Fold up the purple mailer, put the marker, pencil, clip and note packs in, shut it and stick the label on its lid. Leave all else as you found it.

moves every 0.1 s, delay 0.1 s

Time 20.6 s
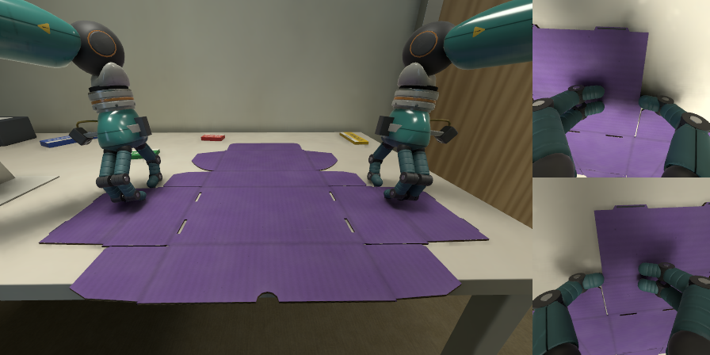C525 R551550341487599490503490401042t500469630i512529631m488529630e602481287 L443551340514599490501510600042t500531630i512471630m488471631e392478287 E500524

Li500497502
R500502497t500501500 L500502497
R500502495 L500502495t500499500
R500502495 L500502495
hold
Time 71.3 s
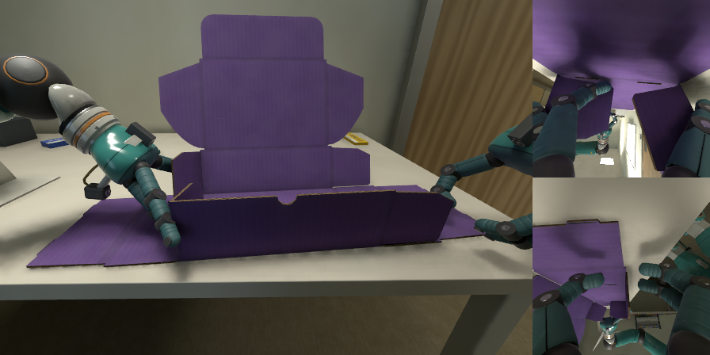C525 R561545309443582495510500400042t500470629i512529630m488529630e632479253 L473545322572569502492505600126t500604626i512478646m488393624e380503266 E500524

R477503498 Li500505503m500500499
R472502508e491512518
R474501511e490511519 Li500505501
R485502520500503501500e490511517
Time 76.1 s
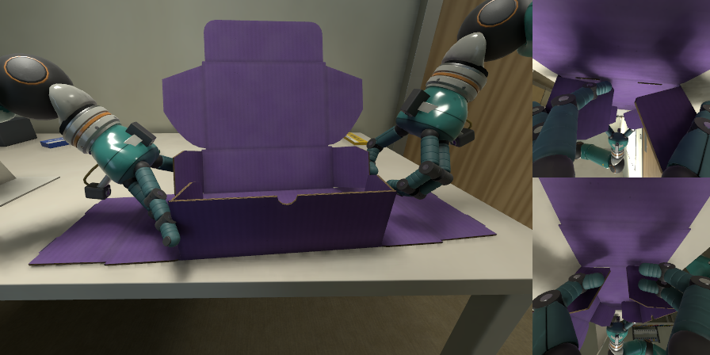C525 R542540329455589492520501402043t500470629i512529630m488529630e616484275 L473545322572569502492505600126t500608622i512479646m488392624e380503266 E500524

R498502496502492489500
R490502497501495493500
R481502498
R478502499
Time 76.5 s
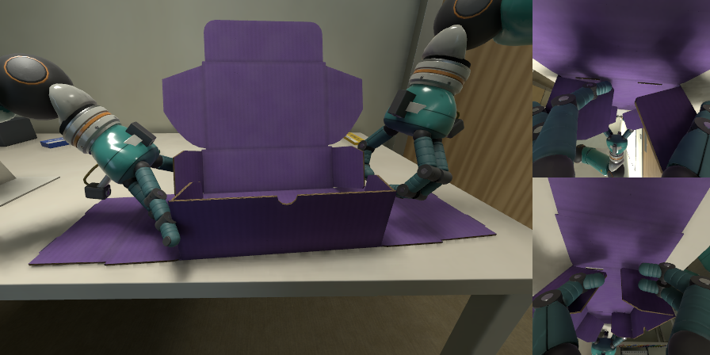C525 R539540327467594490529500404042t500470629i512529630m488529630e612482280 L473545322572569502492505600126t500608622i512479646m488392624e380503266 E500524

R477502499
R477503497
R479504496
R487502498t500499500
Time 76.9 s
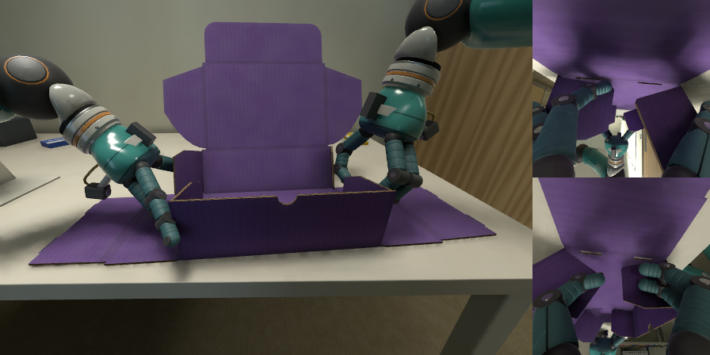C525 R531541326467594490529500404042t500471629i512529630m488529630e607483284 L473545322572569502492505600126t500608622i512479646m488392624e380503266 E500524

R495501500m500499500
hold
hold
R491502499
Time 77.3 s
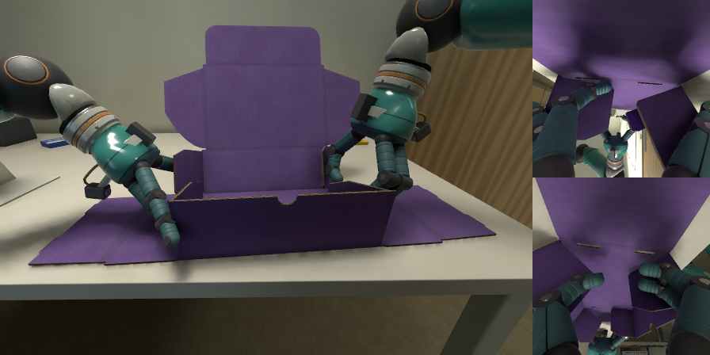C525 R527541325467594490529500404042t500470629i512529630m488529630e606484285 L473545322572569502492505600126t500608622i512479646m488392624e380503266 E500524

R481503496
R477504495
R479504495
R487503497
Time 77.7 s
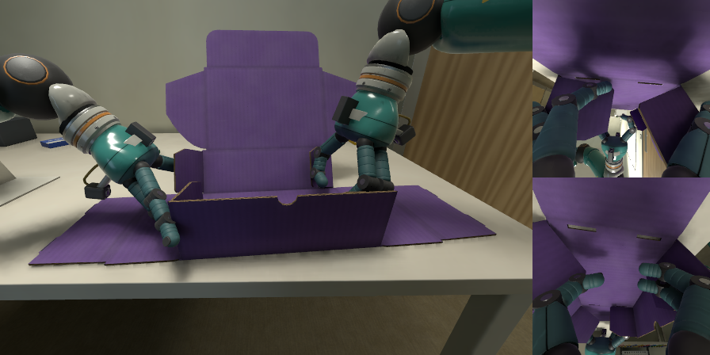C525 R520542323467594490529500404042t500470629i512529630m488528630e602485287 L473545322572569502492505600126t500608622i512479646m488392624e380503266 E500524

R495501501
R499501509m500501501
R499501516t500500501
R500502513 Li500499501m500504503
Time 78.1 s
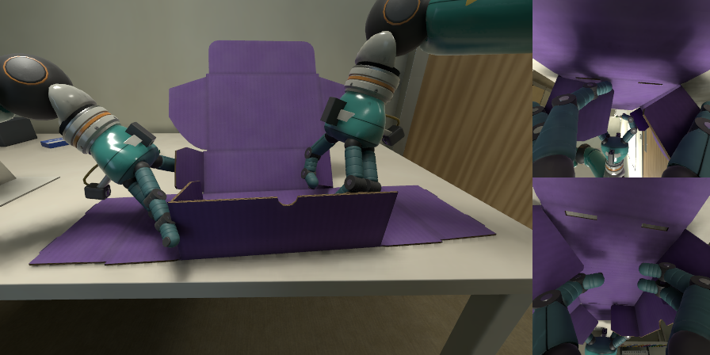C525 R517542323467594490529500404042t500470629i512529630m488528631e599486289 L473545322572569503492505600126t500608622i512480645m488392623e380503266 E500524

Rm500501500 Li500499502m500502502
Rt500498500 Li500499503m500500499
hold
Li500500504
Rt500498500
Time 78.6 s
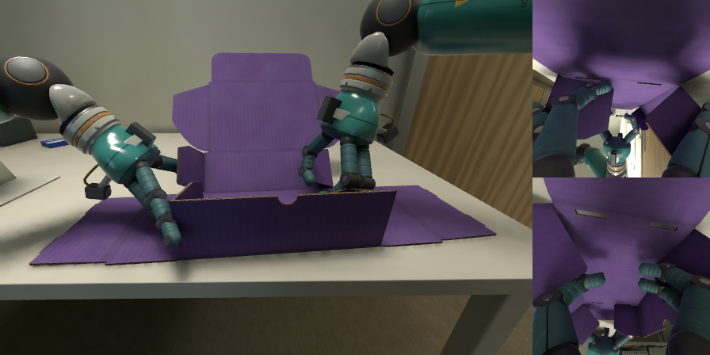C525 R516542326467594490530501405041t500471630i512529630m488529631e598486290 L473545323573569502492505600126t500609621i512479646m488392624e380503266 E500524

R506502503t500498500
R519499503t500498500m500500499
R533497503
R542497504 Li500499499m500502502
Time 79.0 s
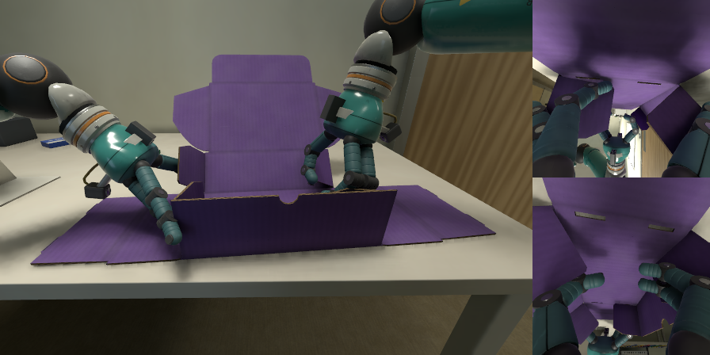C525 R519541325467594491531501405041t500471629i512529630m488529631e600486289 L473545323573569503491505599126t500609621i512480647m488393625e380503267 E500524

R546499505t500496501m500501500 Li500497498m500499498
R546494502t500499500 Li500495497
R549492500500499500500t500501500 Li500495499m500499499
R540491498504488499500 Li500495501
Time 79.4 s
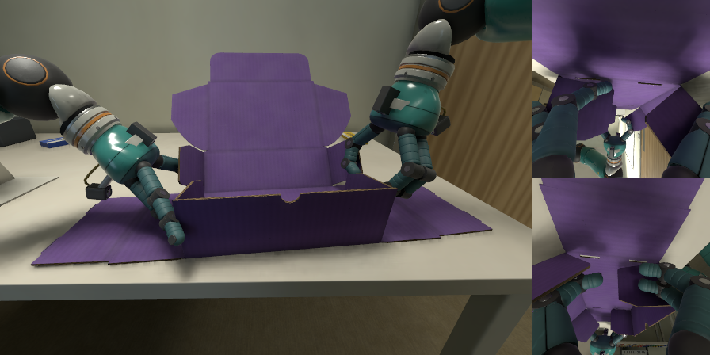C525 R537539326467594491529501404044t500468630i512529630m488529630e611482280 L473545323573569504490505599126t500609621i512479645m488393624e380503266 E500524

R527492497508477498500 Li500496503
R521494498511472497500 Li500500504m500502502
R522496500511472497500
R522498501511472498500
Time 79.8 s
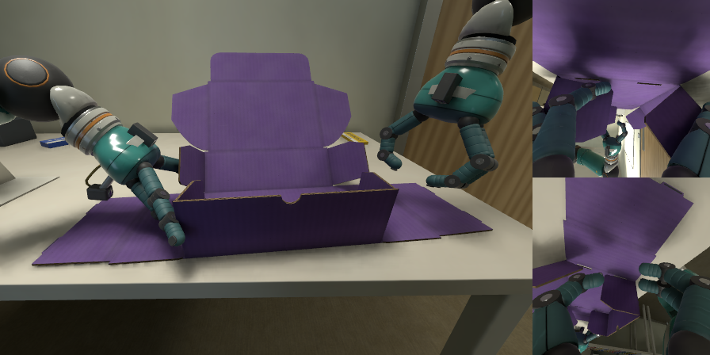C525 R552535325471596493555510417043t500470629i512529630m488529630e618477274 L473546323573569504490504599126t500609621i512478645m488392624e380503266 E500524

R522500502511471498500 Li500499502m500503503
R521504503511471498500 Lt500501499i500498502m500501500
R520507505511472498500 Lt500502498i500497503
R519511506511472498500 Li500495503m500499499
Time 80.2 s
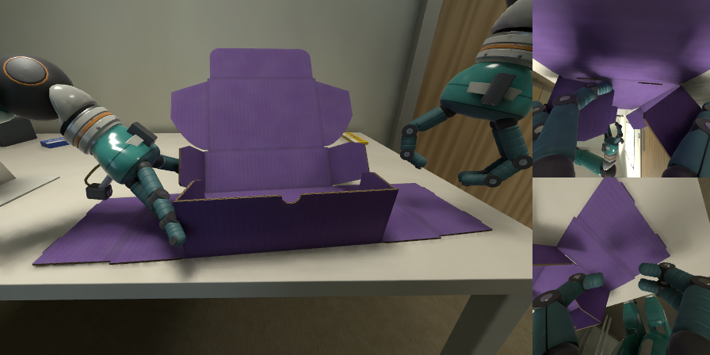C525 R560535325476597498582519446043t500470629i512529630m488529630e623475269 L473545323572569504490504599126t500609621i512480646m488393625e380503266 E500524

R518513508511471497500e506498492 Li500494504
R515515509511471497500 Lt500501499i500492504
R512515509511473498500
R507510505507484499500 Li500499500m500503503
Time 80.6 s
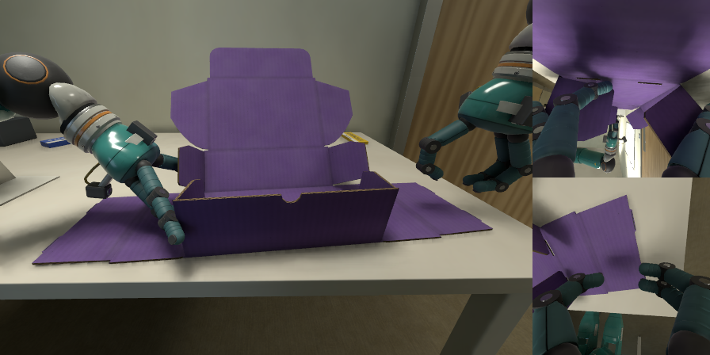C525 R569540329479598505597522494043t500470629i512529630m488529630e625475265 L473545323572569504491504599126t500610619i512480646m488393625e380502266 E500524

R502504502 Li500498500m500502502
Lm500501501
R499501501500500500500 Li500496501
R499501501 Lt500501499i500495502
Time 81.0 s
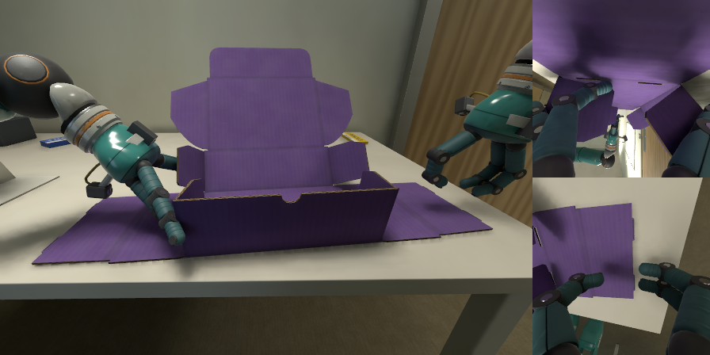C525 R571542330478597509597521510043t500470629i512529630m488529630e626475264 L473545323572569504491504600126t500611619i512480645m488393625e380503267 E500524

L496514499500500502500i500495504
L496514499496500502500
L496515499492500502500t500500499i500500502m500504504
L497515499493500502500i500498502m500502502
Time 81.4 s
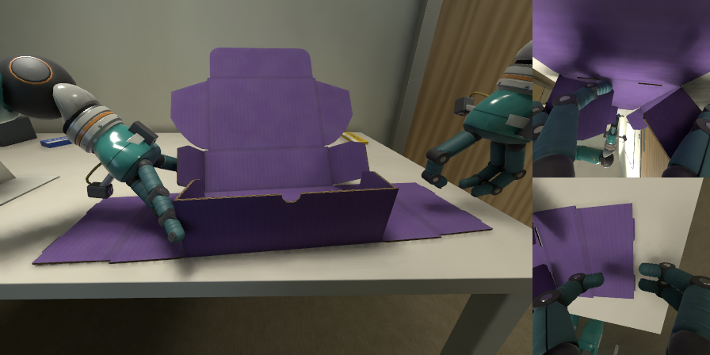C525 R571542330478597509597521510043t500470629i512529630m488529630e626475264 L473545323573569501491508599126t500611619i512480646m488393625e381503267 E500524

Lt500500501i500497502m500500499
Li500495503
Lt500502498i500494503
Lt500483516i500492504m500498498
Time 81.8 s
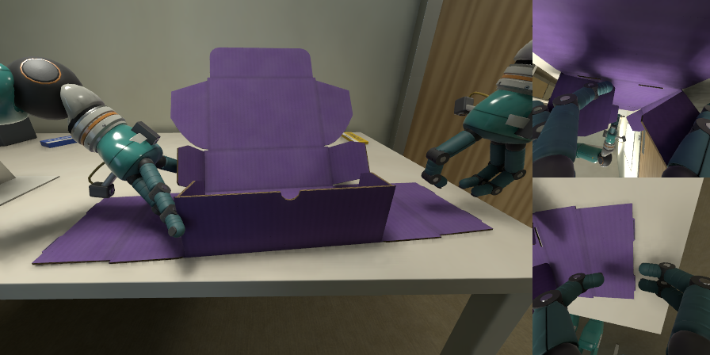C525 R571542330478597509597521510043t500470629i512529630m488529630e626475264 L473545323573568497492512599126t500611619i512480646m488394626e382503268 E500524

Lt500476521i500491504
Lt500478518
Lt500471517i500491503m500500499
Lt500467515i500493502
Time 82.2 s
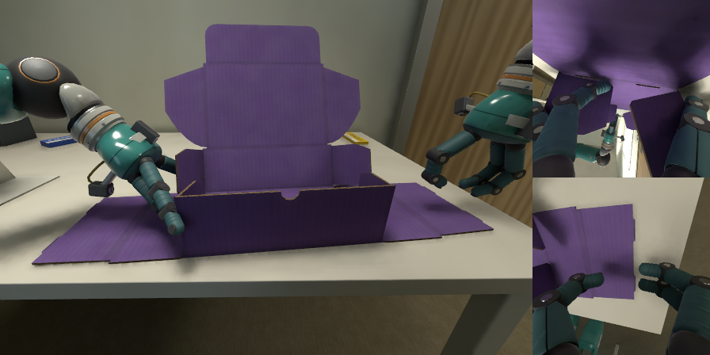C525 R571543330478597509597521510043t500470629i512529630m488529630e626475264 L473545324573568499490512599126t500592636i512477647m488393625e382503268 E500524

Lt500464513i500495502
hold
Lt500509496i500505499m500502503
L499515493t500516492i500512496m500501501
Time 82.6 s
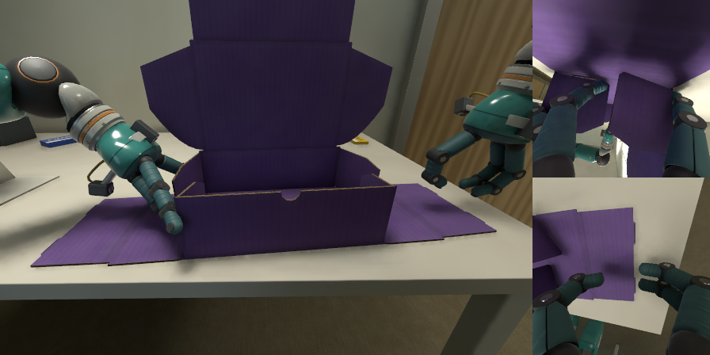C525 R571543330478597509597521510043t500470629i512529630m488529630e626475264 L473545325573568500490511599126t500576644i512473648m488391623e382503268 E500524

Lt500516492i500514495m500501501
Lt500506496m500504503
Lt500497502m500509508
Lt500491505m500512510
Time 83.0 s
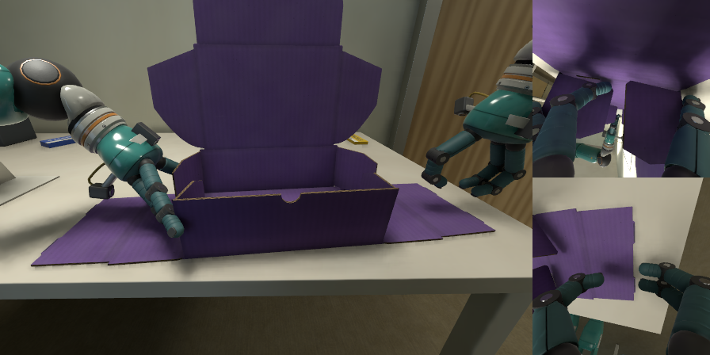C525 R571542330478597509597521510043t500470629i512529630m488529630e626475264 L473546323573568497491513599126t500592636i512479645m488394625e382503268 E500524

hold
hold
Lt500494504m500500501
Lt500492505m500503504
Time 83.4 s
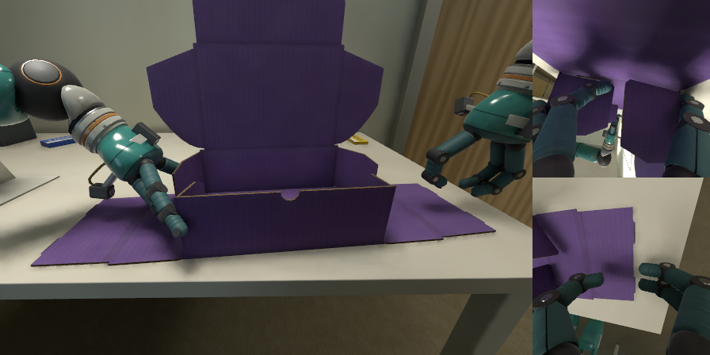C525 R571542330478597509597521510043t500470629i512529630m488529630e626475264 L473546323573568497492513599126t500588638i512479645m488397628e382503268 E500524

L496513498502500503500t500489506m500505505
L497513496505500503500t500485507m500507507
L497512495506500504500t500485508m500510509
Lt500484508m500511510
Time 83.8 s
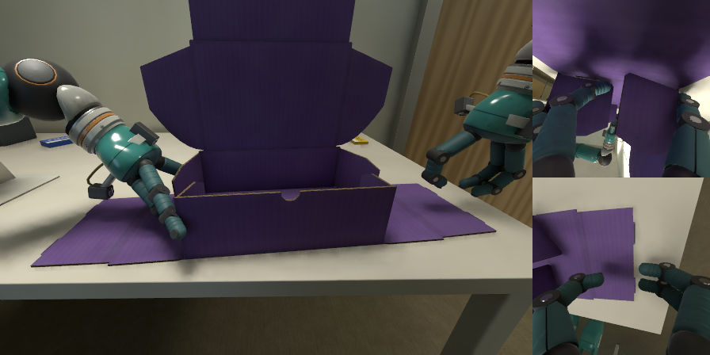C525 R571542330478597509597521510043t500470629i512529630m488529630e626475264 L473545323573568499491511599126t500585641i512478645m488394626e381503267 E500524

hold
Lt500501498m500501500
Lt500503497m500499499
Lt500507495i500499500m500501500
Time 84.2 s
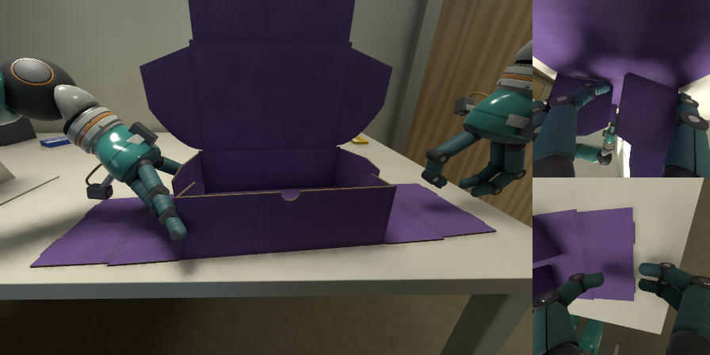C525 R571543330478597509597521510043t500470629i512529630m488529630e626475264 L473545323573568500490510599126t500586640i512478645m488395627e381503267 E500524

Li500498501m500505503
Lt500498502m500505504
Lt500492506
Lt500485509m500500501
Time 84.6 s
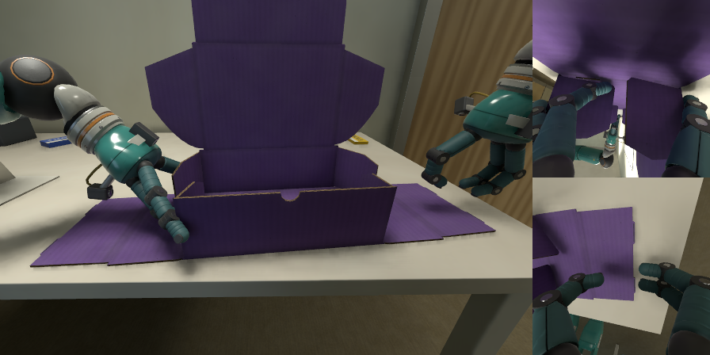C525 R571542330478597509597521510043t500470629i512529630m488529630e626475264 L473546322573569501491508599126t500591636i512479644m488398628e381503267 E500524

Lt500483510
L497513496t500486507m500504504
Lt500508495m500502502
Lt500512491m500505504
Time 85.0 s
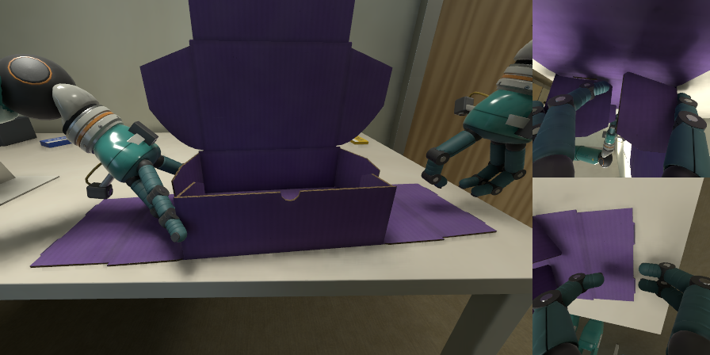C525 R571543330478597509597521510043t500470629i512529630m488529630e626475264 L473545323573569503490507599126t500584641i512476645m488394626e381503267 E500524

Lt500514489m500507506
Lt500510491m500509507
Lt500501499m500509508
Lt500496504
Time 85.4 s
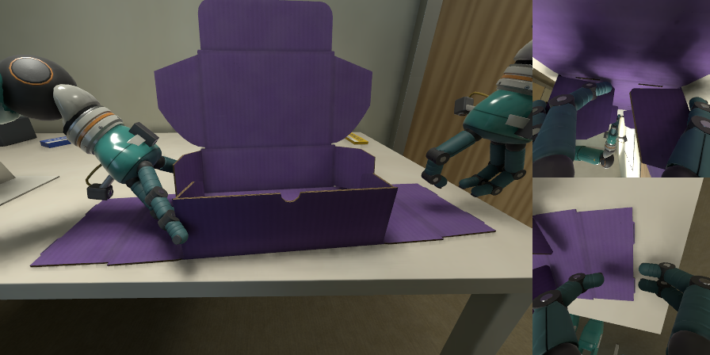C525 R571543330478597509597521510043t500470629i512529630m488529630e626475264 L474546322573569501491508599126t500599630i512479644m488397628e381503267 E500524

Lt500490509
Lt500493506m500499500
Lt500487509m500499499
Lt500488508
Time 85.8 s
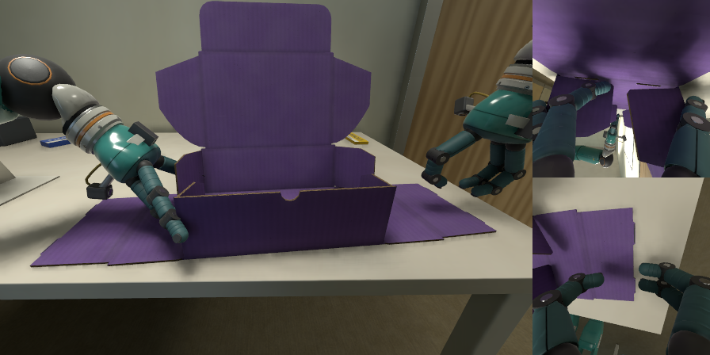C525 R571542330478597509597521510043t500470629i512529630m488529630e626475264 L473545323573569502490507599126t500596634i512478645m488395627e381503267 E500524

Lt500487508m500502502
Lt500488507m500504504
Lt500490505m500506506
Lt500494503m500509508
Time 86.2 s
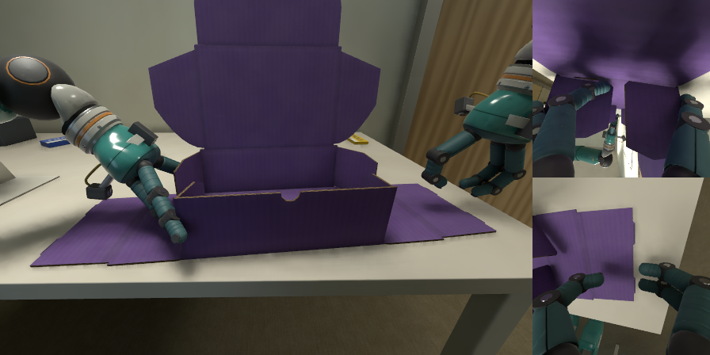C525 R571543330478597509597521510043t500470629i512529630m488529630e626475264 L473545323573569503490507599126t500589638i512477645m488394626e380503267 E500524

hold
Lt500507496m500502502
Lm500502502
R499499501499502500500 Lt500504498
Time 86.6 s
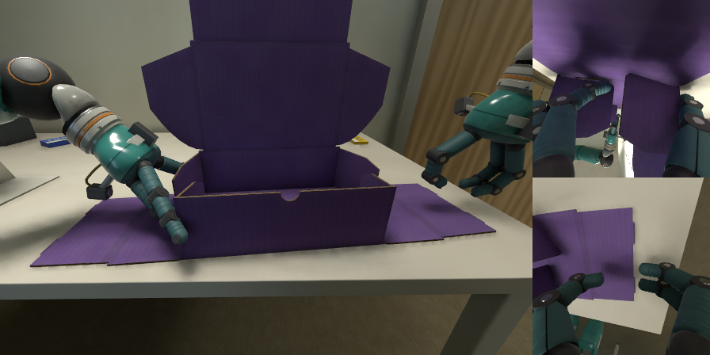C525 R571543330478597509597521510043t500470629i512529630m488529630e626475264 L473545323573569502491507599126t500590638i512478644m488395627e381503267 E500524

R495492500495512501500 L497513498497500502500t500498501m500502501
R489486499491522502500 L497514498494500502500t500494504
R485485499489527502500 Lt500491506m500503502
R483487499488528502500 Lt500490507m500504503
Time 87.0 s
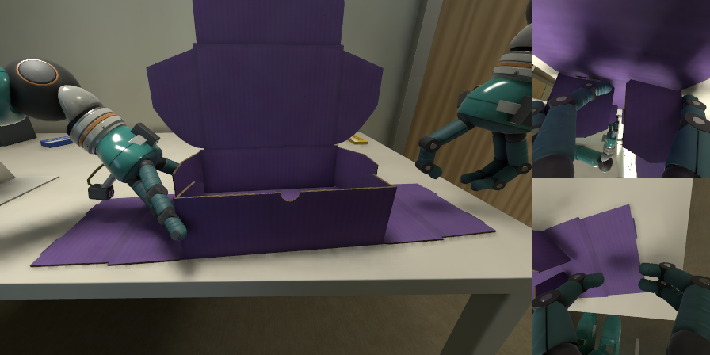C525 R568538329478597505596523486043t500470629i512529630m488529630e625475266 L473546323573568498491512599126t500591637i512479644m488396627e382503268 E500524

R481491500488528502500 Lt500502499m500500501
R479495501488528502500 L497513496t500504497m500501501
R478499501488528502500 Lt500506495m500504504
R478501501489528502500 Lt500507494m500507507
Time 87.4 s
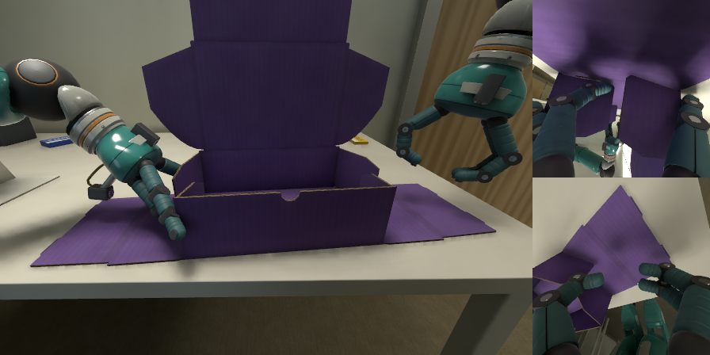C525 R559535329476597497580518443043t500470629i512529630m488529630e621476271 L473546322573568498491512599126t500593636i512479644m488393625e382503268 E500524

R478504502489528502500 Lt500504496m500508508
R479506502488528502500 Lt500498500m500505504
R479508502488529502500e490505510 Lt500495504m500502502
R481509502490527502500 L497512498500499503500
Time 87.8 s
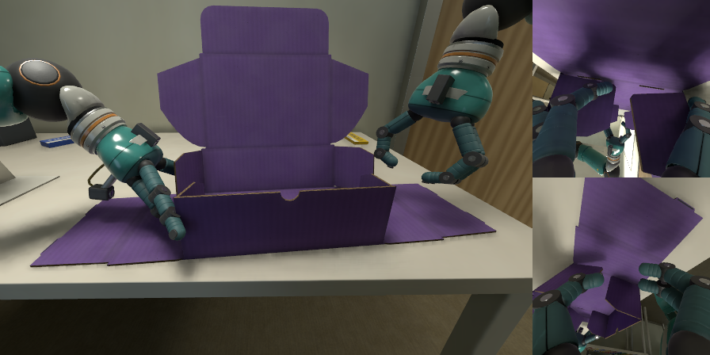C525 R550536329470595491549507413043t500470629i512529630m488529630e616479276 L474546322573568497492513599126t500596632i512480644m488394626e382503268 E500524

R489505502494516501500 Lm500502502
R496502501 Lt500491507m500500499
Lt500488509
R500501501500500500500 Lt500485510m500500499
